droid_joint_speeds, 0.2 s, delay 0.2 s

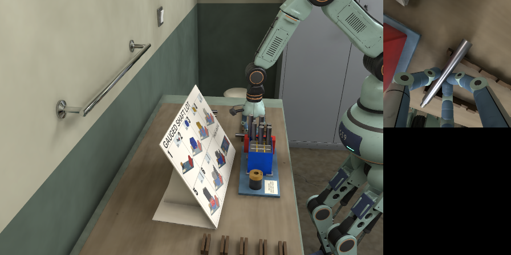R joints 11 33 113 3 27 95, 429 -88 40, 0 0 -100, -33 -95 0, 8, tips 0 -20 146, 3 6 144, -8 5 142. Torso joints 280. Base. Camera 873 1106 750, -15 -87 -47, -98 18 -3

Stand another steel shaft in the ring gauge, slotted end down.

[0.00, -0.15, 0.02, -0.01, 0.12, 0.01, 0.92, 0.000, 0.000, 0.000, 0.000, 0.000, 0.000, 0.000, 0.000, 0.000, 0.000, 0.000, 0.000, 0.00]
